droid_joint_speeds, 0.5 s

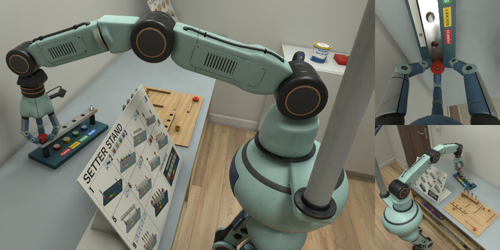R joints -5 66 42 -1 66 -123, 691 57 99, 1 -1 -100, -61 79 -2, 26, tips 0 -21 147, 18 10 147, -18 10 147. Torso joints 317. Base. Camera 172 728 688, 10 -83 -56, -98 -18 10

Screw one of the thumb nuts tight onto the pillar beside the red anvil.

[0.00, 0.00, 0.00, -0.01, 0.00, 1.78, 0.95, 0.000, 0.027, -0.014, -0.037, -0.020, -0.021, 0.034, -0.019, -0.022, 0.000, 0.000, 0.000, 0.000]
